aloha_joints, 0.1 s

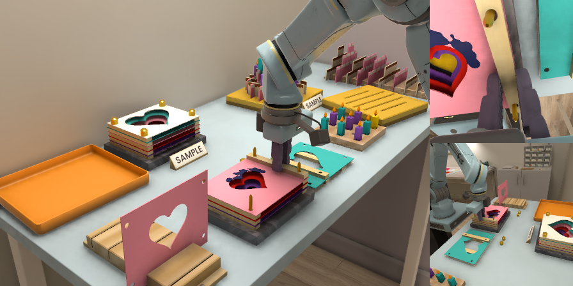R joints 11 27 -15 101 -8 62 -45, 520 -182 866, 0 0 -100, -2 -100 0, 14. Torso joints 366. Base. Camera 114 467 1264, 59 -69 -42, -76 -65 -2
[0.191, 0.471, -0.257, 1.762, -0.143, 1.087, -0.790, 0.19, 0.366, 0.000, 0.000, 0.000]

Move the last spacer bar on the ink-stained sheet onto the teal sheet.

[0.189, 0.456, -0.260, 1.747, -0.161, 1.122, -0.795, 0.12, 0.366, 0.000, 0.000, 0.000]
